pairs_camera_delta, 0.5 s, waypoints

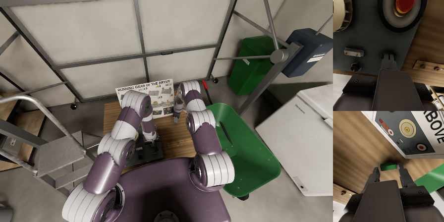R 85 58 1028, 0 58 81, 35 -76 54, 54. L -97 232 883, 0 58 82, 97 -20 14, 2. Base. Camera 896, 0 -58 -82

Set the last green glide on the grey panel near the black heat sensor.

R: position x=+0 y=+4 z=+5 rotation rx=+0.5 ry=+0.0 rz=+0.0 grip=-40 | L: position x=+0 y=+0 z=+1 rotation rx=-0.1 ry=+0.0 rz=+0.0 grip=+4 | base forward=+0 left=+0 turn_left=+0.0
